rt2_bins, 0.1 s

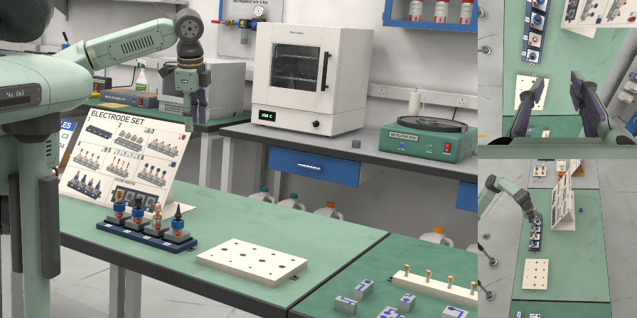R 711 -154 325, 25 0 -97, 97 1 25, 46. Base. Camera -714 -769 584, 92 32 -22, 34 -94 7

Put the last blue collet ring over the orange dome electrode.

0 128 128 128 128 128 128 157 133 136 127
